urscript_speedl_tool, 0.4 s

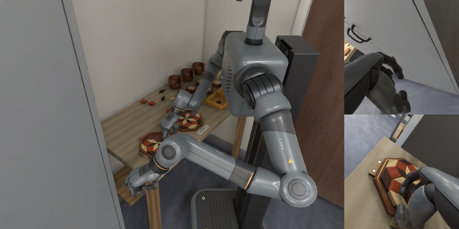R -20 849 949, 0 100 -1, -77 -1 -64, 9, tips 17 28 108, 25 62 109, 6 45 63, -13 42 57. L -108 697 510, 0 100 -1, 99 1 16, 13, tips 17 -26 108, 26 -67 109, 6 -44 74, -13 -40 67. Base. Camera 868, -1 59 80, 100 1 0

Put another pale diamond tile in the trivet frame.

speedl(in_tool([0.003, 0.000, 0.002, 0.00, 0.00, 0.00]), a=5) # right
rq_move(255) # right
set_thumb([0.000, -0.009, 0.003]) # right
set_index([0.000, 0.009, 0.004]) # right
set_middle([0.000, 0.000, 0.000]) # right
set_ring([0.000, 0.000, 0.000]) # right
speedl(in_tool([0.000, 0.000, 0.000, 0.00, 0.00, 0.00]), a=5) # left
rq_move(221) # left
set_thumb([0.000, 0.000, 0.000]) # left
set_index([0.000, 0.000, 0.000]) # left
set_middle([0.000, 0.000, 0.000]) # left
set_ring([0.000, 0.000, 0.000]) # left
set_base([0.000, 0.000, 0.000])
